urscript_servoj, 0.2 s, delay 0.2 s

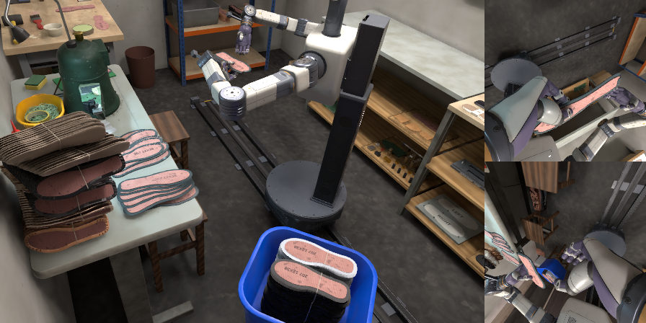R joints 67 46 -58 85 -55 85 -81, 524 -111 914, -40 92 2, 12 7 -99, 47, tips 16 15 124, 21 77 125, 4 77 126, -12 78 122, -28 80 109. L joints 77 65 -79 112 -49 59 -70, 452 107 913, -19 -98 3, -10 5 99, 0, tips 15 -36 124, 21 -51 126, 4 -51 124, -13 -46 121, -27 -49 109. Torso joints 536. Base. Camera -276 1535 1706, 31 -69 -65, -89 -45 6
servoj([1.1652, 0.8030, -1.0164, 1.4889, -0.9660, 1.4906, -1.4079]) # right
rq_move(130) # right
set_thumb([0.016, 0.015, 0.124]) # right
set_index([0.021, 0.077, 0.125]) # right
set_middle([0.004, 0.077, 0.126]) # right
set_ring([-0.012, 0.078, 0.122]) # right
set_little([-0.028, 0.080, 0.109]) # right
servoj([1.3455, 1.1314, -1.3743, 1.9574, -0.8526, 1.0313, -1.2191]) # left
rq_move(254) # left
set_thumb([0.015, -0.036, 0.124]) # left
set_index([0.021, -0.051, 0.126]) # left
set_middle([0.004, -0.051, 0.124]) # left
set_ring([-0.013, -0.046, 0.121]) # left
set_little([-0.027, -0.049, 0.109]) # left
set_torso([0.536])
set_base([0.000, 0.000, 0.0000])

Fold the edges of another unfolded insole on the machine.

servoj([1.1621, 0.8107, -1.0153, 1.5058, -0.9680, 1.4780, -1.3956]) # right
set_thumb([0.015, 0.015, 0.124]) # right
servoj([1.3472, 0.9413, -1.3625, 1.8655, -0.8438, 1.1337, -1.2883]) # left
rq_move(255) # left
set_thumb([0.015, -0.049, 0.120]) # left
set_index([0.020, -0.042, 0.122]) # left
set_middle([0.004, -0.052, 0.124]) # left
set_ring([-0.012, -0.043, 0.120]) # left
set_little([-0.028, -0.049, 0.109]) # left
set_base([0.000, 0.000, 0.0002])
